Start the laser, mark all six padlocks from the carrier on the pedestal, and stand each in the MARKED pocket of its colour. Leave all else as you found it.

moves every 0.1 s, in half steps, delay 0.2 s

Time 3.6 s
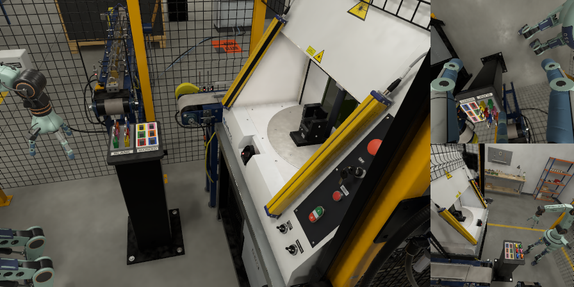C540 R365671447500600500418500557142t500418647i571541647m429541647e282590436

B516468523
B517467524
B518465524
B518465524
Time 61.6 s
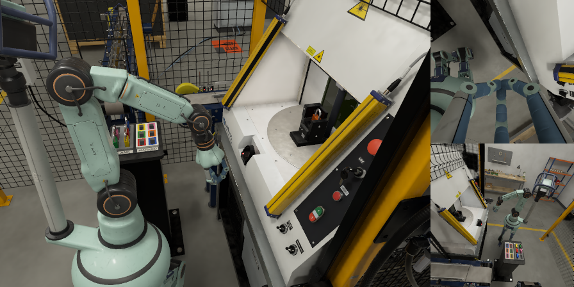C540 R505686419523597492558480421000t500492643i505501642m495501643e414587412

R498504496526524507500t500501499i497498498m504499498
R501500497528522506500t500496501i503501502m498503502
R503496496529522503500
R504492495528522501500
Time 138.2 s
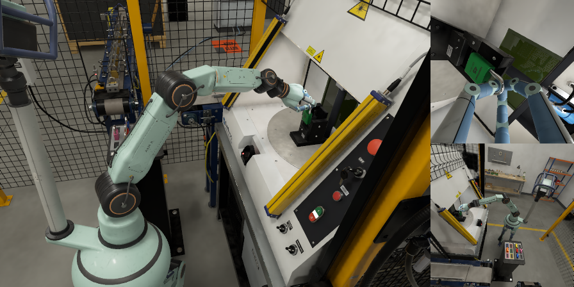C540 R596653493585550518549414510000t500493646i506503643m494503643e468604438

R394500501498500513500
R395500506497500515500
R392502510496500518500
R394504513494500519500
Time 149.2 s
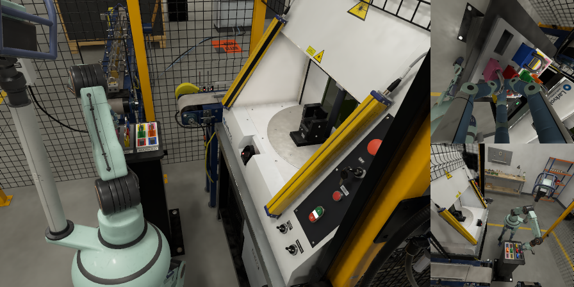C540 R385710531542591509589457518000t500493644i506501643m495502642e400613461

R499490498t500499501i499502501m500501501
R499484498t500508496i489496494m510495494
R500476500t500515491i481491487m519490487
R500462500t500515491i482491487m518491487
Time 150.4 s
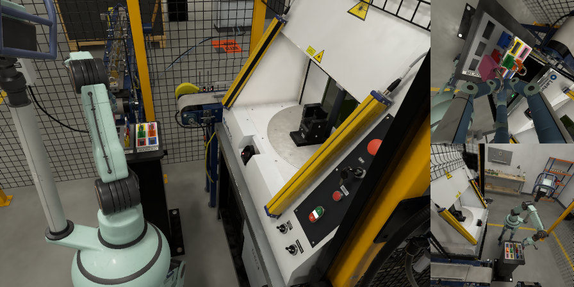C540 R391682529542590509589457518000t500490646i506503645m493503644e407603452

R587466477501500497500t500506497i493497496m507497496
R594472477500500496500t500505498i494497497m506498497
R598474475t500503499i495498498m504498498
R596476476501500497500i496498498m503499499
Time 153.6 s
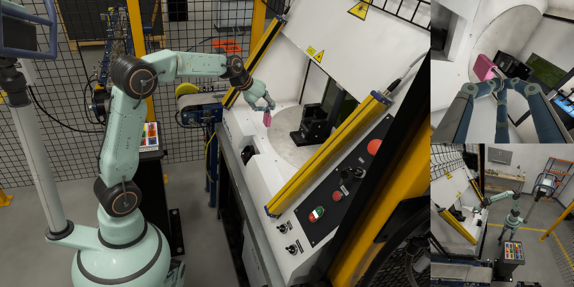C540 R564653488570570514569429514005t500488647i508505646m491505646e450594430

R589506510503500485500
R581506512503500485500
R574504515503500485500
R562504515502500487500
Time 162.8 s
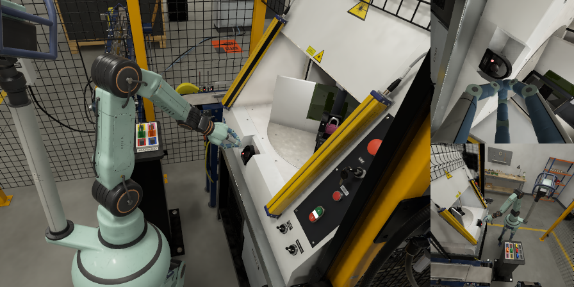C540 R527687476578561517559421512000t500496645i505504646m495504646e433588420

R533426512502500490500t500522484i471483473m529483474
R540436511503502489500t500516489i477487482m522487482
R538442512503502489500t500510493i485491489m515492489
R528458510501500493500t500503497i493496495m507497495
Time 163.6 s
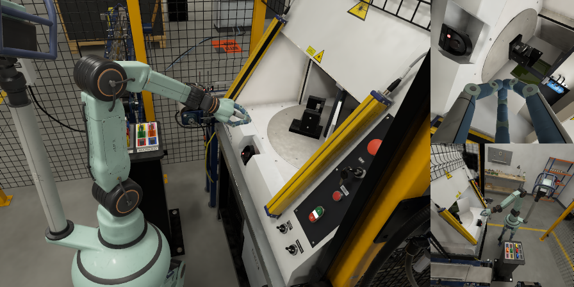C540 R536661480584551517550414510000t500493645i507504646m493505646e429587416

Rt500499501i500500501m500501501
Rm501500501
Rt500500501i499500501
Rt500502500i498499500
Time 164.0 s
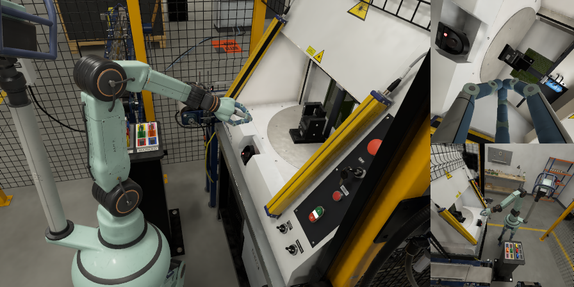C540 R536661480585550517549414510001t500492646i507505647m493505647e429587416

Rm502500500
Rt500507496i489494493m510495493
Rt500519487i474486478m526486479
Rt500519487i474486477m526486478
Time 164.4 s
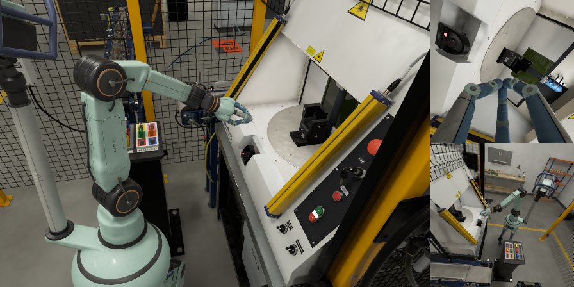C540 R536661480585550517549414510001t500492646i507505648m493505647e429587416

Rt500512492i482490486m517491487
Rt500504497i491495494m509495494
Rt500498500i498499499m501499499
Ri498499499
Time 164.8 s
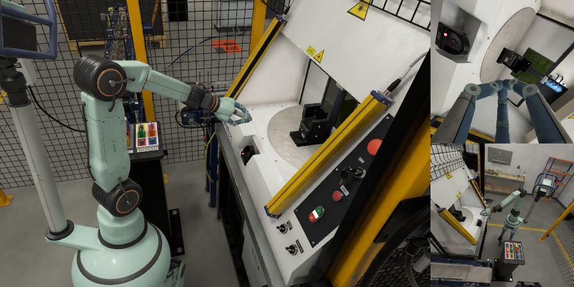C540 R536661480585550517549414510000t500494645i506504646m495504646e429587416

hold
hold
hold
hold
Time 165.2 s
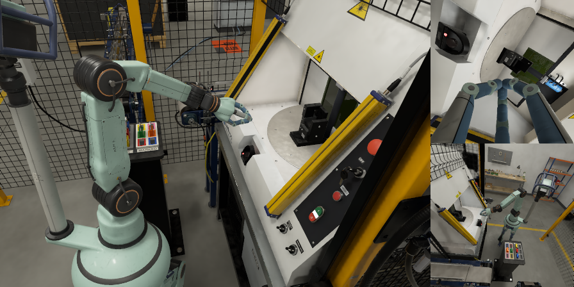C540 R536661480585550517549414510000t500492645i507504646m493504646e429587416

Rt500502499
hold
Ri497499498
Rt500502500
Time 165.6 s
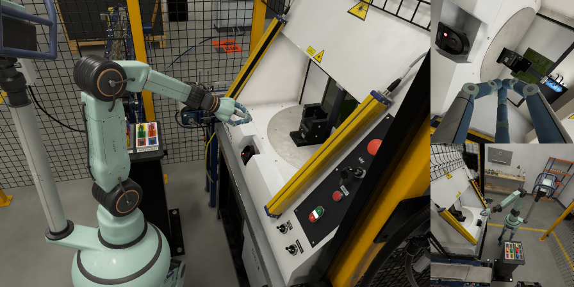C540 R536661480585550517549414510000t500492645i507504646m493504646e429587416

hold
Rt500502500
Rt500502499
hold
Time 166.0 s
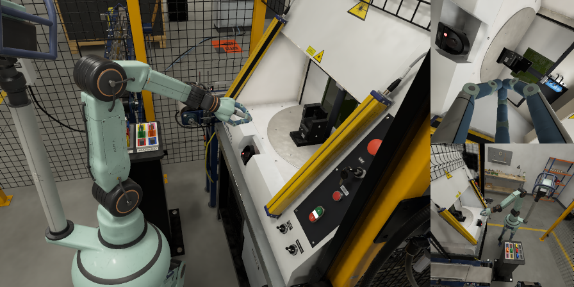C540 R536661480585550517549414510000t500492646i507504646m493504646e429587416

Rt500502499
hold
Ri496498498m503499498
hold
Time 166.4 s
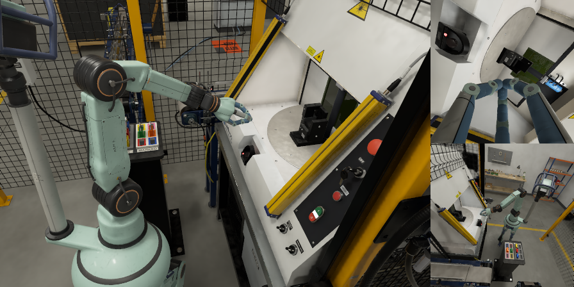C540 R536661480585550517549414510000t500492645i507504646m493505646e429587416

hold
Rm504499499
hold
hold
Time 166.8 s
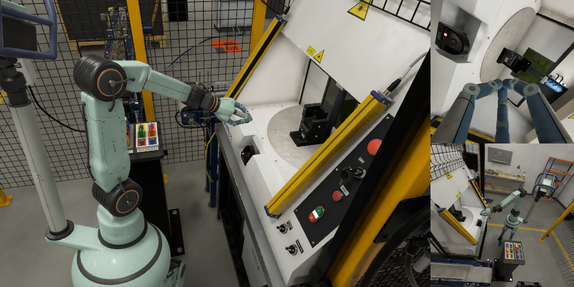C540 R536661480585550517549414510000t500493645i507504646m493505646e429587416

hold
Rt500498501i502502501m498501501
Rt500502501i498500501m501500501
hold
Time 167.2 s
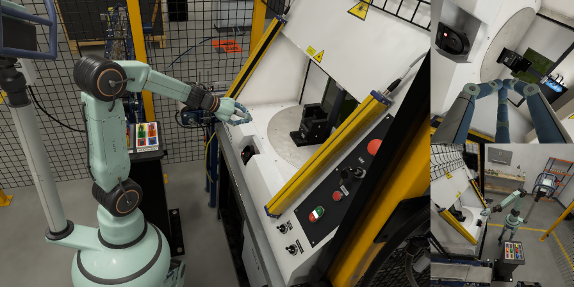C540 R536661480585550517549414510000t500493645i507505646m494505646e429587416

Rt500504500i497498500m503499500
Rt500509495i488493492m513493492
Rt500510494i486491490m515491490
Rt500503498i495497497m506497497
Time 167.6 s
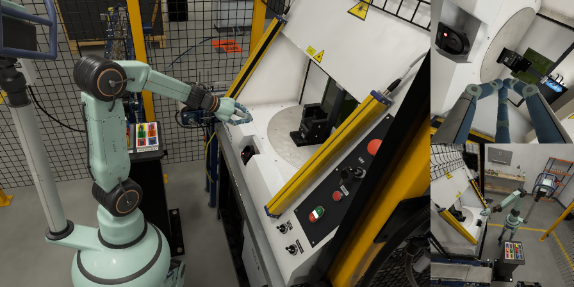C540 R536661480585550517549414510000t500494647i507505648m493506648e429587416

Rt500502499
Rm505497497
Ri495497497m505497497
hold
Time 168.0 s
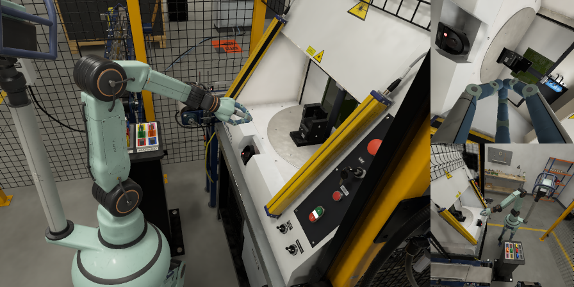C540 R536661480585550517549414510000t500494646i507505647m494505647e429587416

hold
hold
hold
hold
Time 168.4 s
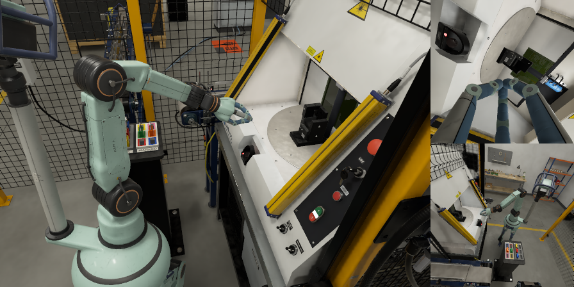C540 R536661480585550517549414510000t500494646i507505647m494505647e429587416

hold
hold
hold
hold
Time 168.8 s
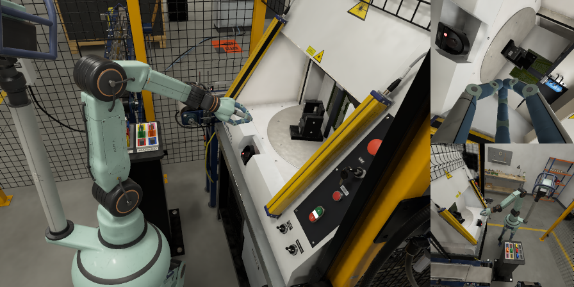C540 R536661480585550517549414510000t500494646i507505647m494505647e429587416

hold
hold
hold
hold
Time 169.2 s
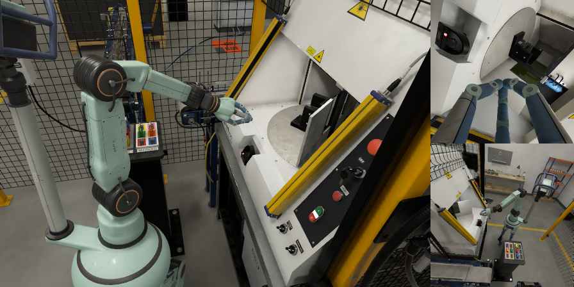C540 R536661480585550517549414510000t500494646i507505647m494505647e429587416

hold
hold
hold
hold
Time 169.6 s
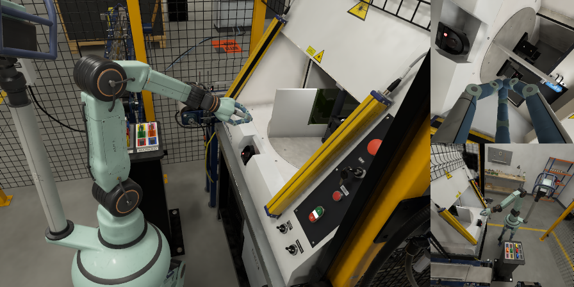C540 R536661480585550517549414510000t500494646i507505647m494505647e429587416

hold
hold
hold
Rm504497497
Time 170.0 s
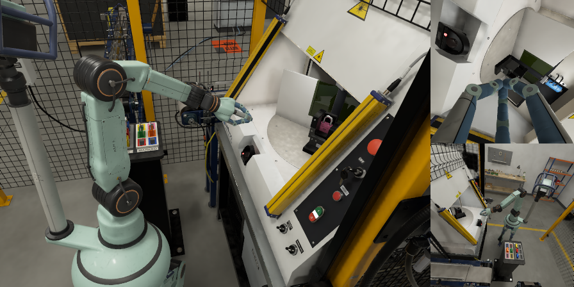C540 R536661480585550517549414510000t500494646i507505647m494505647e429587416

hold
hold
hold
Ri496497497
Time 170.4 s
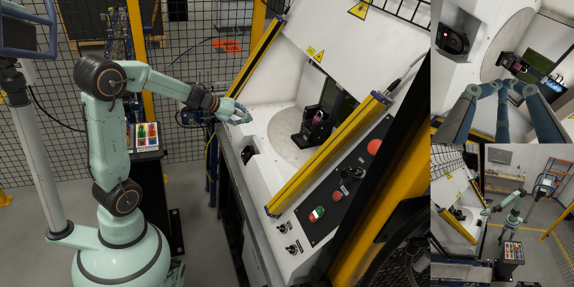C540 R536661480585550517549414510000t500494646i507505647m494505647e429587416

hold
hold
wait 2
R518498504
R540498508t500500499i498499498m502499498
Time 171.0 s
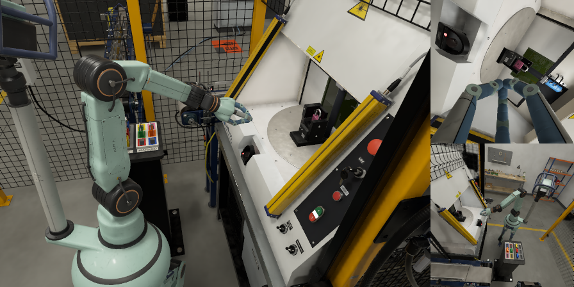C540 R536661480585550517549414510000t500494646i507505647m494505647e429587416

R564496514t500493500i506503500m494503500
R579494517t500486500i512507500m488507500
R591492518t500486500i513507500m487507500
R595492518i509505500
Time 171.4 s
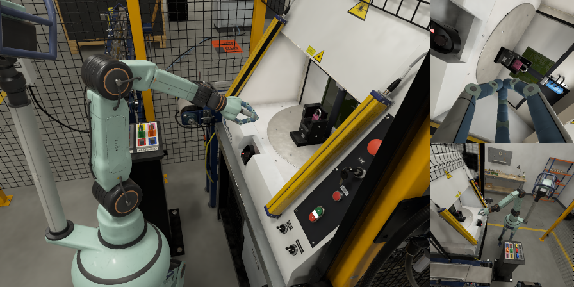C540 R547660482585551517550414510005t500490646i509506646m491506646e437589422

R599492520t500496500
R597490521m498500500
R599490520
R599490520501498497500i500499500m500499500
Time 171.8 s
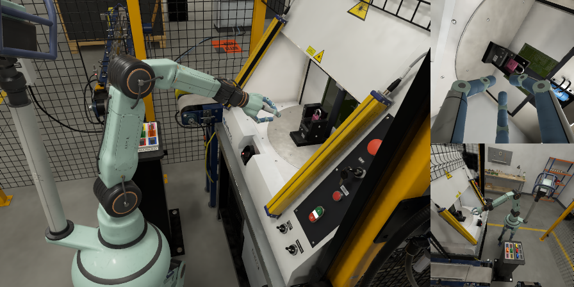C540 R568659486584551517550414510030t500478646i520512646m480512646e451594431

R602490521i499499500m501499500
R599490520501500497500
R591494518
R581498516
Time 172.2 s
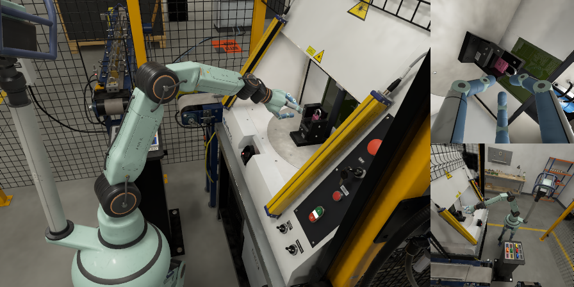C540 R590657491584551517550414511029t500478646i520511646m480511646e467604437

R568504514
R554508512
R543506509
R532506506
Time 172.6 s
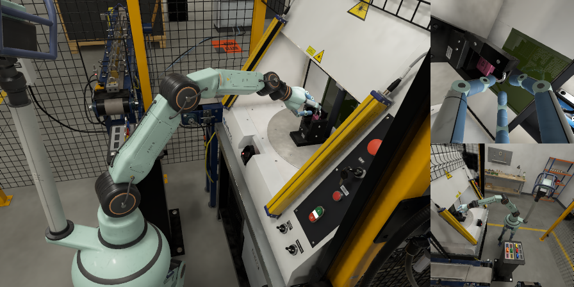C540 R606657494584551517550414510028t500478646i519511646m481511646e480615441

R525504505
R521502505
R511502503
R503502501
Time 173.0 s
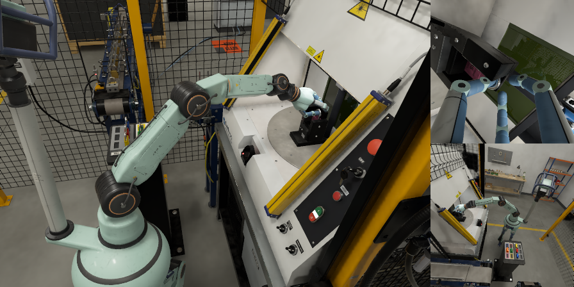C540 R613658496585550517549414510028t500478646i519511646m481511646e485620443

hold
hold
R500498500t500505500i495497500m505497500
R500496500t500503500i499499500m501499500
R500494500t500505498i493496497m507496497
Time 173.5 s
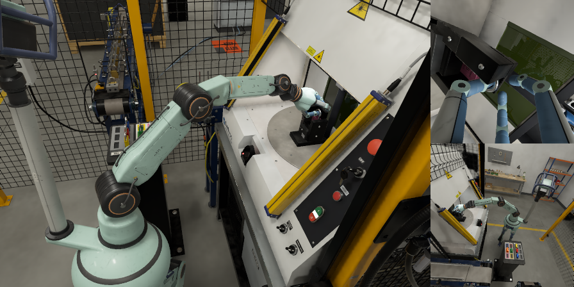C540 R614658496585550517549413510028t500478646i519511646m481511646e486621443

R500490500
R500488500t500507497i492496497m508496497
R498486501t500507498i494497498m506497498
R498486501t500507498i495497498m505497498
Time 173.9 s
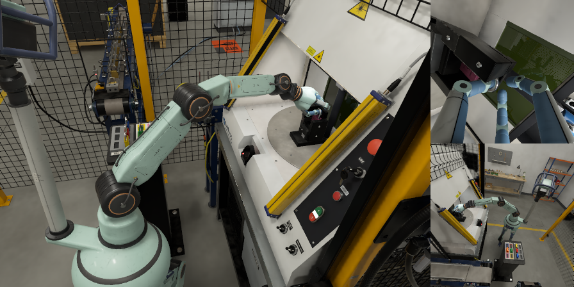C540 R614657496585550517549413510016t500481645i513507644m487507644e485620443

R497486499t500507498i495497498m505497498
R496488497t500507498i495497498m505497498
R493490499t500507497i494497497m506497497
R493494499t500507497i493497497m507497497
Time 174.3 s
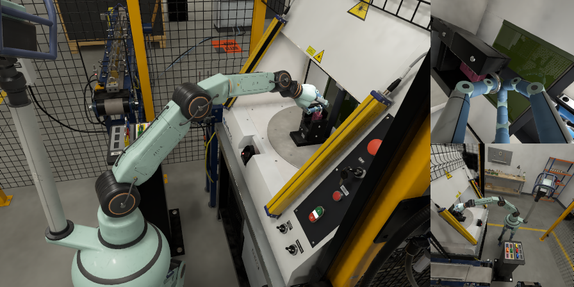C540 R614654496585550517549413510003t500487644i507504642m493504642e485620442

Rt500507497i492496496m508496496
Rt500507497i491496495m509496495
Rt500502500i498500500m502500500
Rt500494503i506505504m494505504
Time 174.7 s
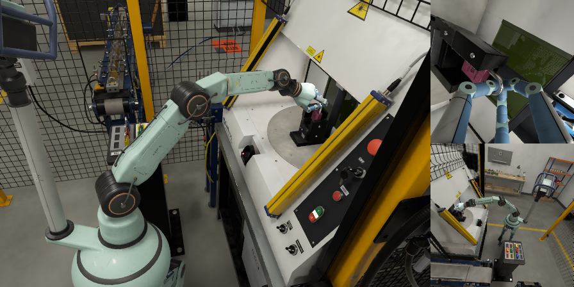C540 R613653496585550517549413510000t500491643i506502642m494502642e484619442

Rt500506500i503503502m497503502
Rt500507499i502502501
Rt500507499
Rt500508498
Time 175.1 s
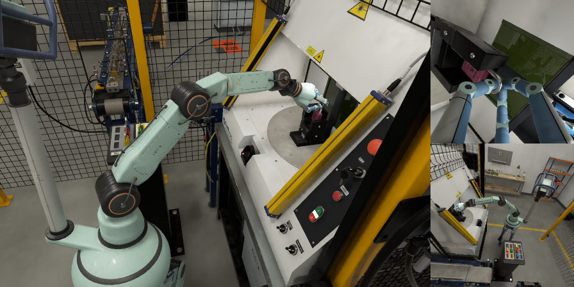C540 R613653496585550517549413510003t500492645i509505645m491505645e484619442

Rt500509497
hold
hold
hold
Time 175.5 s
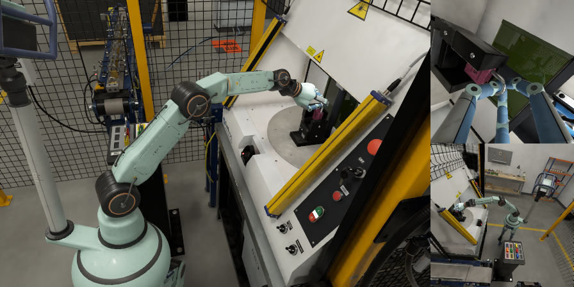C540 R613653496585550517549413510001t500496645i509506645m491506645e484619442

hold
hold
hold
R495500498
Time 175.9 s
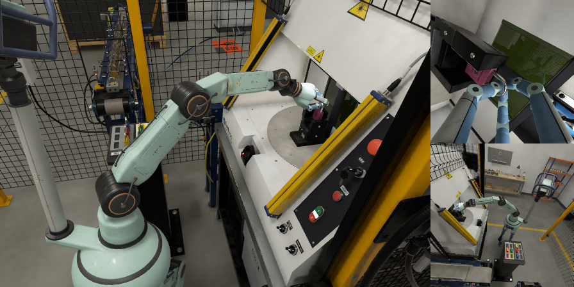C540 R613653496585550517549413510001t500497645i509507645m491507645e484619442

R487498498
R472498494
R455498492
R437498488
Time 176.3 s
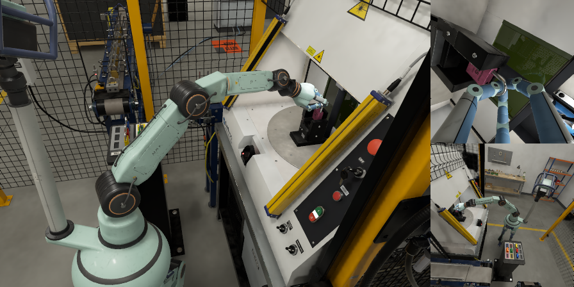C540 R611653495585550517549413510001t500497645i509507645m491507645e481616441

R420496486499500503500
R408496488500500504500
R401498491499500507500
R396500496498500510500
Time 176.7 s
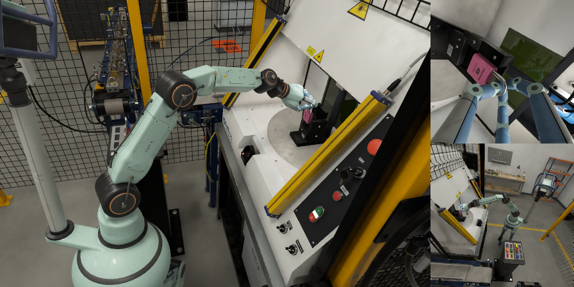C540 R596653492585550518549414510001t500497645i509507645m491507645e467604437

R394500501498502513500
R393502507495502516500
R396502509495500516500
R394502513496500518500
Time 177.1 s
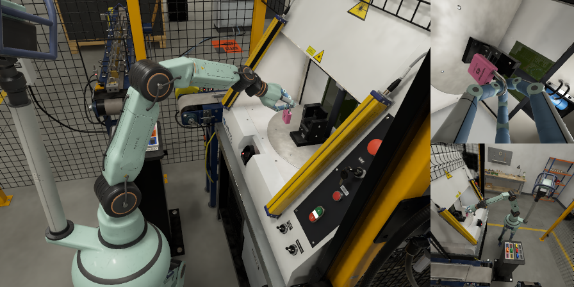C540 R573653492581556517555417511001t500497645i509507645m491507645e452595432

R395502515495500521500
R396502517495500521500
R395504519495500521500
R396504521493500522500
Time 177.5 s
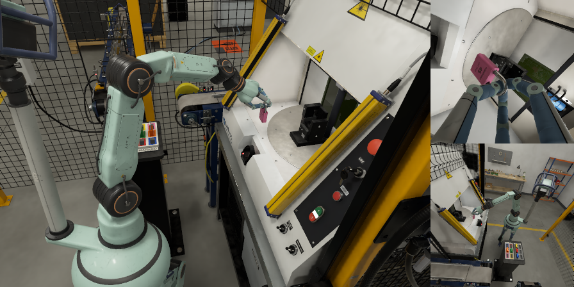C540 R550654494573566515565425514001t500497645i509507645m491507645e441591427

R395504524494500523500
R397508527494502523500
R398508529492502524500
R401510534492500527500
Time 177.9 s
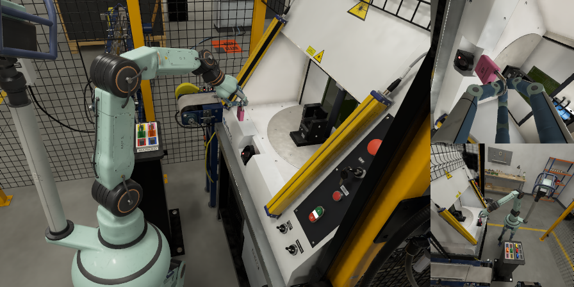C540 R527655499563577512575436516001t500497645i509507645m491507645e435589424

R402512538490500528500
R404514541488500529500
R404516549487500532500
R407520551487500532500
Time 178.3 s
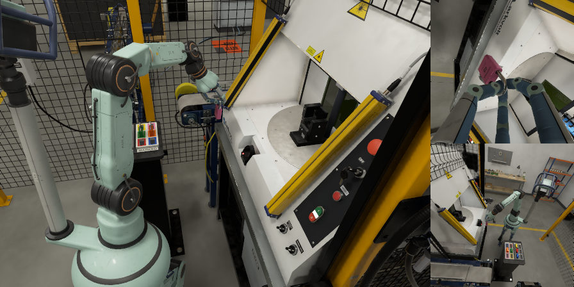C540 R504658506548587506585452519002t500497645i509507645m491507645e435590427

R409522555486502533500
R413522557486502533500
R415524561487500532500
R415524561486500530500
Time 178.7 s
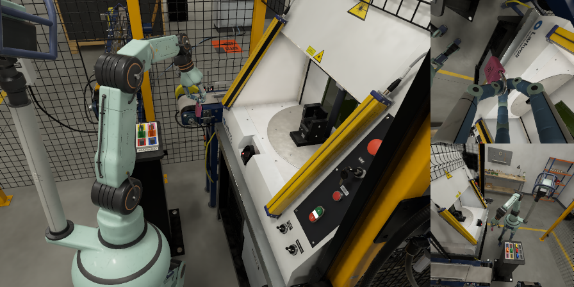C540 R484662516528596496594474522002t500497645i509507645m491507645e437595440

R415524561487500527500
R413526562488500524500
R413526562492500523500
R413528562493500517500
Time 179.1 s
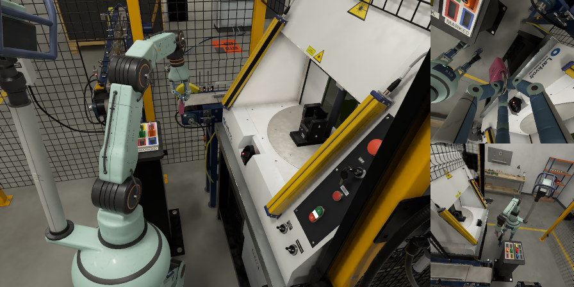C540 R465667529508599487597495523002t500497645i509507645m491507645e439604455

R415528558495500512500
R417530557497500508500
R420536554499500507500
R431546545
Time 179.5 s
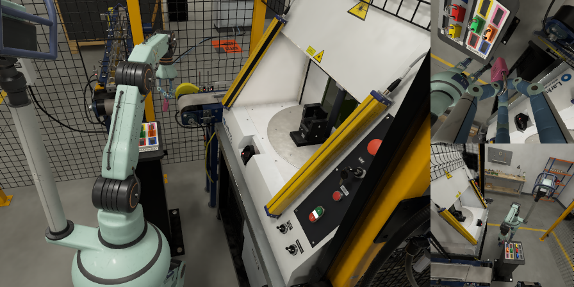C540 R446673542498598481597506523002t500497645i509507645m491507645e435617469

R440554541
R453562531
R463570524
R476572515
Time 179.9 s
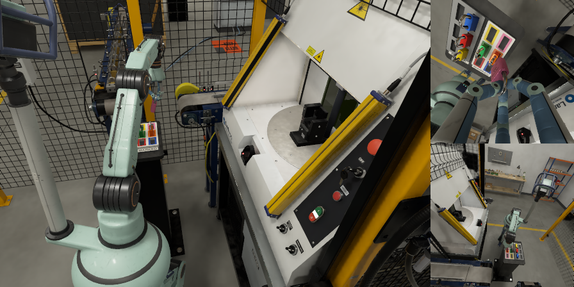C540 R431684552496598481597508523002t500497645i509507645m491507645e430627478

R485568510
R494556506
R499546503
R500528500500500500500
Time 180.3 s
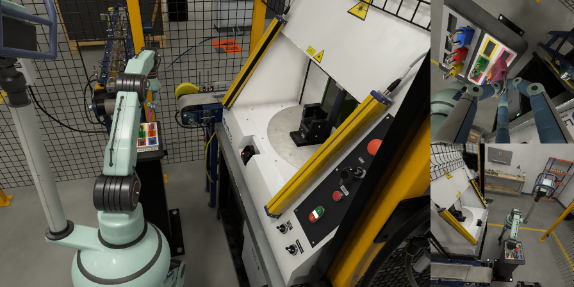C540 R426700555496598481597508523002t500497645i509507645m491507645e428631481

R500514500
R500506500
hold
R500500500
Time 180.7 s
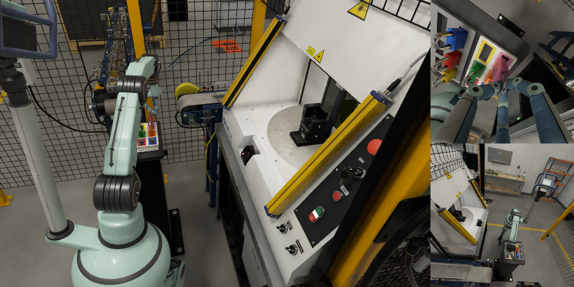C540 R426705555496598481597508523002t500497645i509507645m491507645e428632481

hold
hold
hold
R501502497
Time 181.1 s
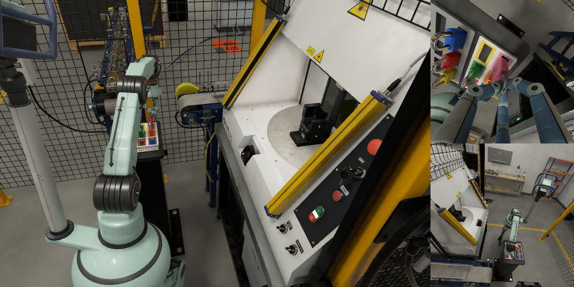C540 R426706555496598481597508523002t500497645i509507645m491507645e428632481

R503506496
R504508498
R504510498
R502510499
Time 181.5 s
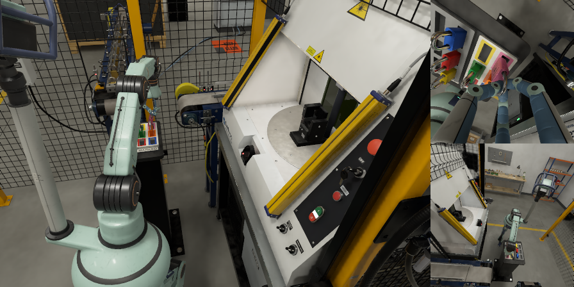C540 R426707555496598481597508523002t500497645i509507645m491507645e428632481

R502508499
R502506499
R503504501
R505504504
